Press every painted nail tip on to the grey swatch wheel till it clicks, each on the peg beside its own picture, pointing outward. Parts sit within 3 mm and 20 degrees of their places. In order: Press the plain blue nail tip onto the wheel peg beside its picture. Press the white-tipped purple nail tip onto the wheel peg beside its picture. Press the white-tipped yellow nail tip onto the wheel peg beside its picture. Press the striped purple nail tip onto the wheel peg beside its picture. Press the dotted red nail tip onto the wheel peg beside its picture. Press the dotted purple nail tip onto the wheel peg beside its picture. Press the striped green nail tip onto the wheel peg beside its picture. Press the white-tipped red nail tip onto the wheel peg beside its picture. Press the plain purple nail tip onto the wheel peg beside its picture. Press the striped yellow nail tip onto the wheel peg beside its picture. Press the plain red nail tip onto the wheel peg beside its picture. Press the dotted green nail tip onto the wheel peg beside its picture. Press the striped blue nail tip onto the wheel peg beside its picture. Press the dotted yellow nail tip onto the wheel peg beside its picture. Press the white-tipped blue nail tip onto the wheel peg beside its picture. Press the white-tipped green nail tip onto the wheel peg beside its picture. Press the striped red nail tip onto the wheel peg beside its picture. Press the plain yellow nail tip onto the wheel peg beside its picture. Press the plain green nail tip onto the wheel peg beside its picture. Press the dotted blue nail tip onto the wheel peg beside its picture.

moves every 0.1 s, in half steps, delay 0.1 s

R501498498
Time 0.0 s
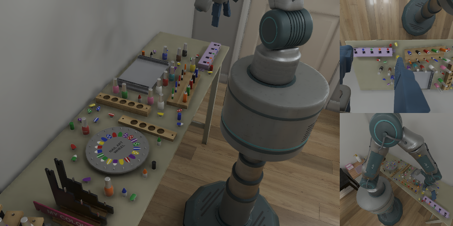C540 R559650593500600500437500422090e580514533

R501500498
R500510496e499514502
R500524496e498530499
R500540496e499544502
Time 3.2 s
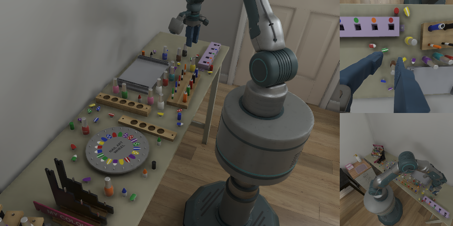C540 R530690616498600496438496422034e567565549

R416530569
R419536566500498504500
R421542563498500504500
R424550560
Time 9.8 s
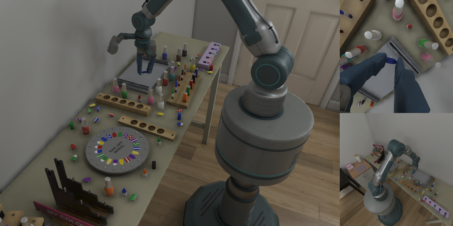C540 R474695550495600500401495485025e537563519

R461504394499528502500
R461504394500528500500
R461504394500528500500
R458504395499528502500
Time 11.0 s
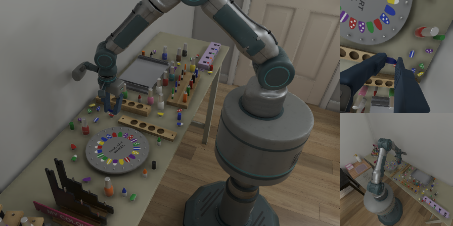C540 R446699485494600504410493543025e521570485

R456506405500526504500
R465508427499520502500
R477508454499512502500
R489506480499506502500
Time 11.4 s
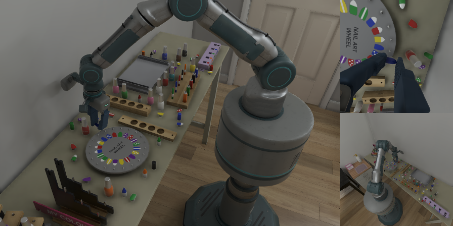C540 R437701468494600506418492557025e516577474

hold
hold
hold
hold
hold
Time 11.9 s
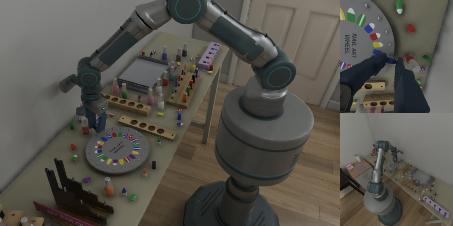C540 R436702466493600505419491559025e515578473

R504496502
hold
R504496502
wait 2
R509510500500510500500
R514520498500518500500
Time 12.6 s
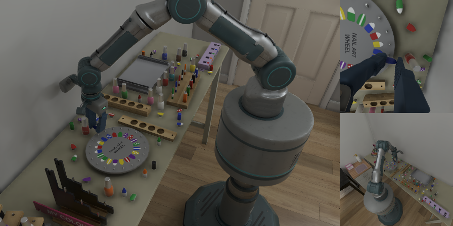C540 R436702466493600505420491559025e515578473

R512518497500516500500
hold
hold
hold
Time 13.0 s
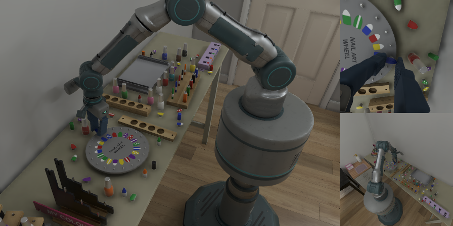C540 R438705466494600506425492566025e514579472

R503502499
R503508499
R503512499
R504512502
R505514502
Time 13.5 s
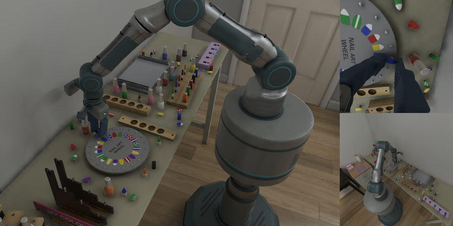C540 R438707465494600506425492566025e514581472

R505518502
hold
hold
R504504502
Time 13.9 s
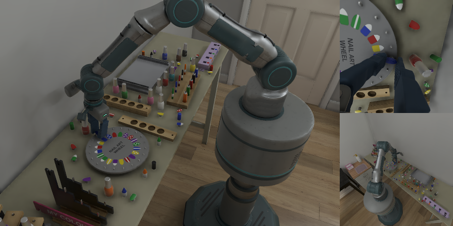C540 R438708465494600505425492566025e513581472

R502498501500500500510
R502496501500500500509
hold
hold
hold
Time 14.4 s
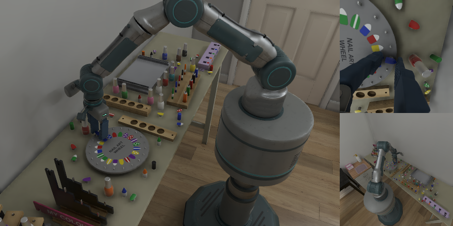C540 R438708466494600505425492566034e513581472

hold
R501492503
R500486504
R500478504
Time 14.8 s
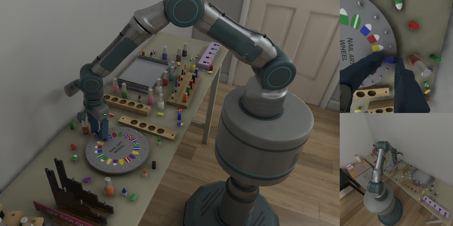C540 R438707466494600505425492566034e514581472

R504474506
R517472525500494500500
R531472552499488502488
R545474575498484504500
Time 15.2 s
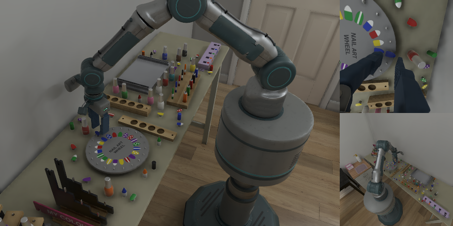C540 R439703469494600505423492564034e516578474

R551480590498482504500
R555484596499482502500
R555484596499482502500
R556484594501480503500
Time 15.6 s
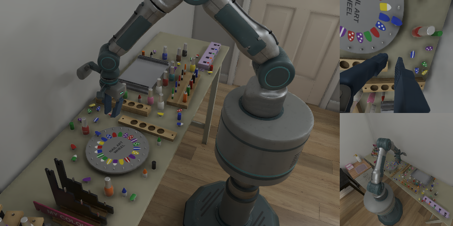C540 R449699488491600503416490554022e522568484

R558484595501480503500
R558484595501482503500
R555484596499482502500
R555486596499480502500
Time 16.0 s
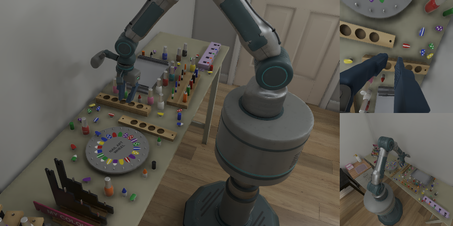C540 R460696507488599502410488542022e530562494

R555486596501480503500
R558488595501480503500
R556490594501482503500
R555494596501482503500
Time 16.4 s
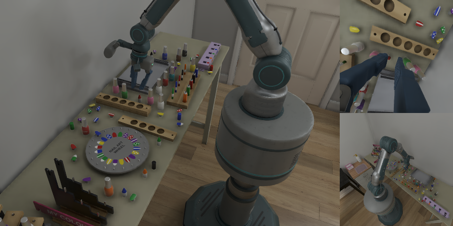C540 R471694527486599499405486529022e538557505

R556494594503480503500
R558496595503480503500
R558496595500480504500
R557498596500482504500
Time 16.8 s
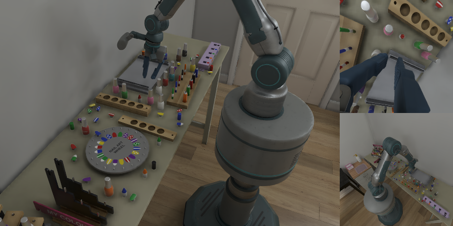C540 R482693546483599498403483515022e545556515

R555496596501482503500
R556496594503480503500
R556496594503480503500
R558498595503480503500
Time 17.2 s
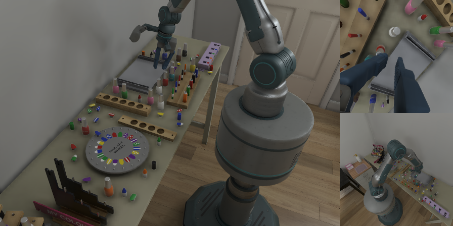C540 R494693566480598496402480502022e551557526

R556498594503482503500
R556500594503482503500
R555506591503482503500
R553518590502482505500
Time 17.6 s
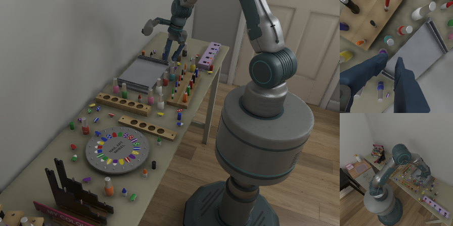C540 R505693586478597494403478488022e557560536

R549534584502482505500
R546550576503484503500
R542560567504486502500
R530554549504490502500
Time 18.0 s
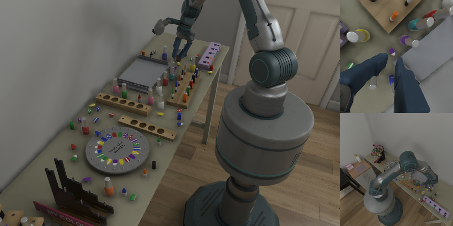C540 R515702604476597492406475476022e562568549

R519538531
R509518513502498501500
hold
hold
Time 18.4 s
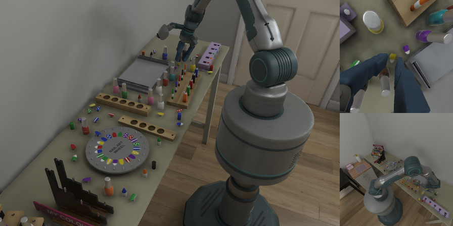C540 R519709610475597492408474472022e563576557

hold
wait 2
R498496495
R496496494
hold
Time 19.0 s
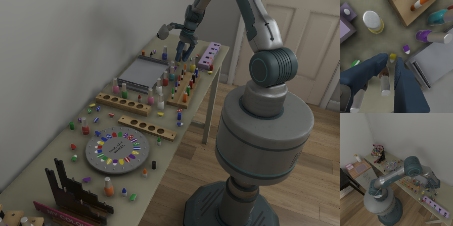C540 R519709610475597492408474472022e563576557

hold
R501498498
R501500498
R499510497
R497520497502498501500
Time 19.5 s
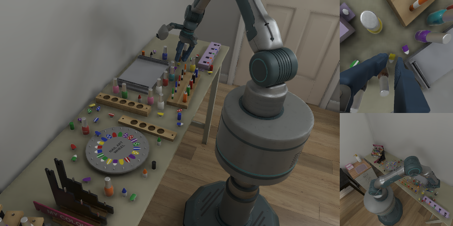C540 R518709609475597492408474472022e562576557

R495528496
R495528496
R497520497
R501510498
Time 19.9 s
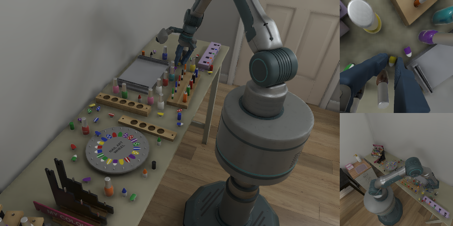C540 R518715609475597492408474471022e561579559

hold
hold
R502498496500500500489
hold
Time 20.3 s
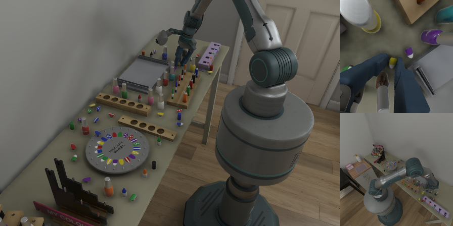C540 R518716609475597492408474471022e561580560

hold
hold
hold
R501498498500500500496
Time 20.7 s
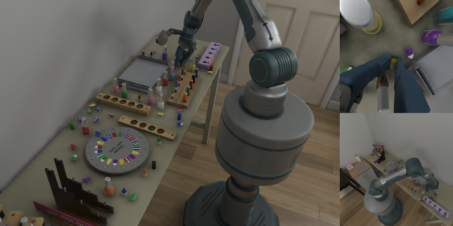C540 R518716609475597492408474471014e561580560

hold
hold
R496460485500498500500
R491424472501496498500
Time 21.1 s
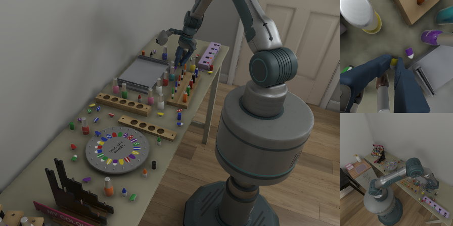C540 R518716609475597492408474471014e561580560

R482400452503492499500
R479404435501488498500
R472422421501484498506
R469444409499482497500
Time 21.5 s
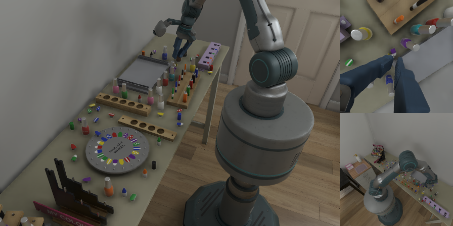C540 R514697599476597492410475465010e562567549

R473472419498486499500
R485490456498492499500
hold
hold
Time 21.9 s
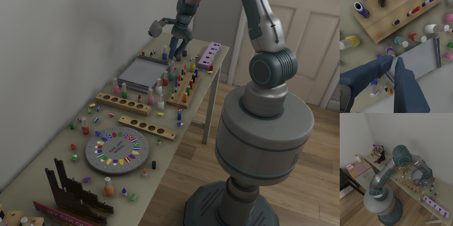C540 R509692586478597490413476457010e561560539

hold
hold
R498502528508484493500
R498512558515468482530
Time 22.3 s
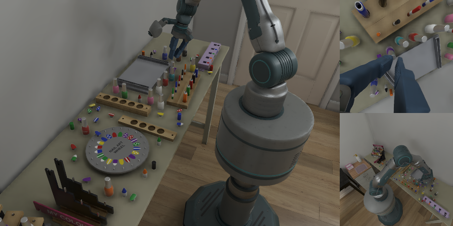C540 R510692587479597490413476457010e560560539

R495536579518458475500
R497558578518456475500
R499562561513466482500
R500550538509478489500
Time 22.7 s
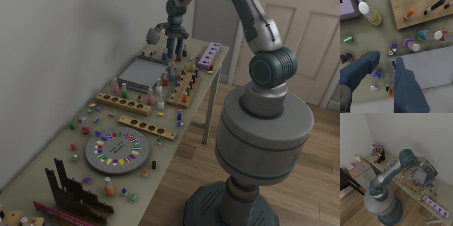C540 R509701602496600497427496431040e553570546

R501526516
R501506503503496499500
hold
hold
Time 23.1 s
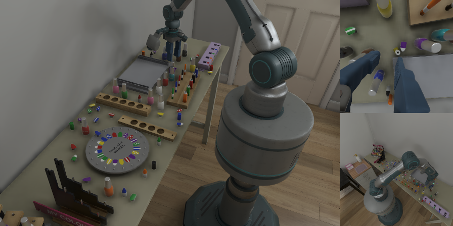C540 R509706606500600500432500427040e550576550

R498492490501524503500
R499488484499550506494
R498490479496572509500
R500498476493582510500
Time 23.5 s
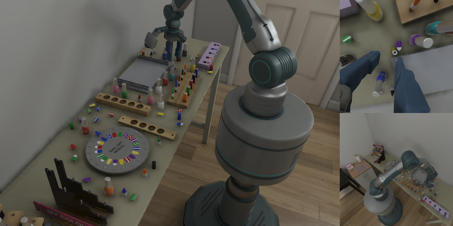C540 R508705604497600500417497444040e551574549

R502504477491588509500
R502504477491588509500
R504506477489586510500
R506510477489580510500
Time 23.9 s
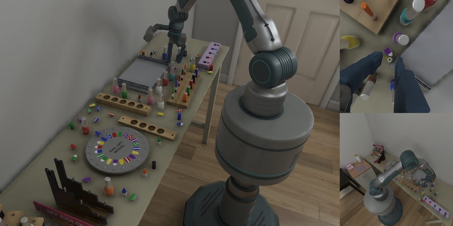C540 R509706600489599498401489503034e553572548

R507514481490562507500
R503512488494540504500
R501508494497520503500
hold
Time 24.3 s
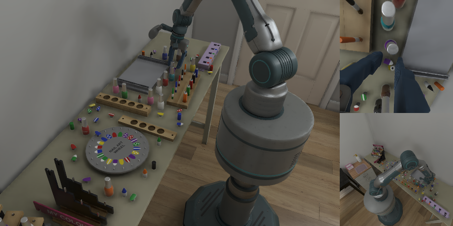C540 R509709597483599497410486542034e554572549

R502498496
hold
hold
R501496498501496498500
R503498499
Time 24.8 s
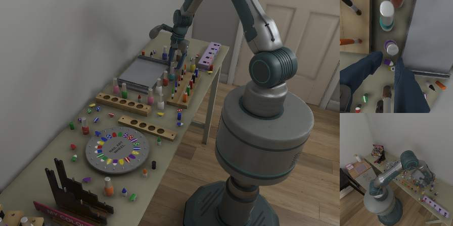C540 R510709597483598497411486543034e554572549

R503502499500496500500
R501508498
R499510497
R498508499
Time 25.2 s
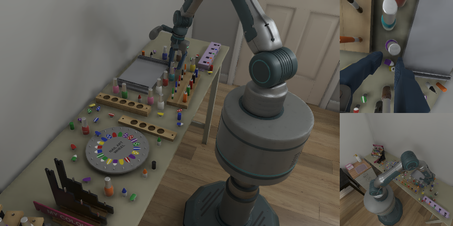C540 R510711597483599496410486541034e554572549

R498508499
R498508499
R499510497
hold
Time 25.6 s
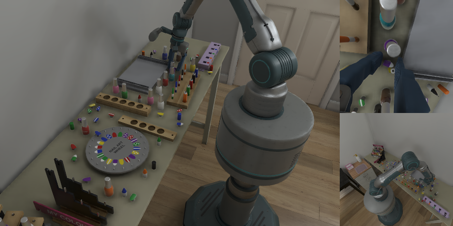C540 R509713597483599496410486541034e553574551

hold
hold
R503498497
R503500497500500500466
R503500497
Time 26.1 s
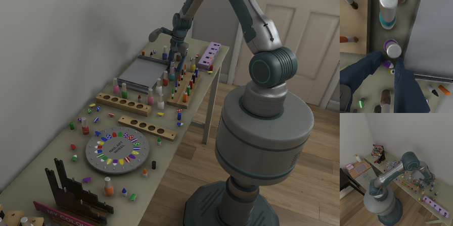C540 R510714597483599496410486541034e553575551

hold
hold
hold
hold
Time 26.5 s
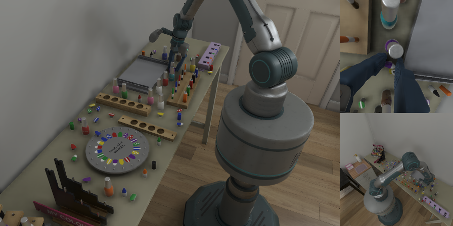C540 R510714597483599496410486541025e553575551

hold
hold
R500458496
R498420490500498500500
R496394480501494498500
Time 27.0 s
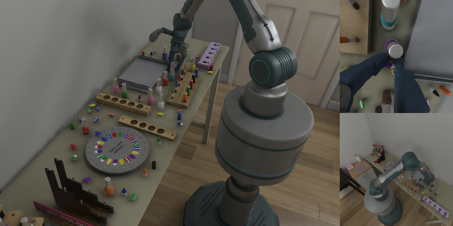C540 R510712597483599496410486541025e554573550

R493398468501490498500
R485414447503484499500
R478438424503476497500
R472468402502468496500
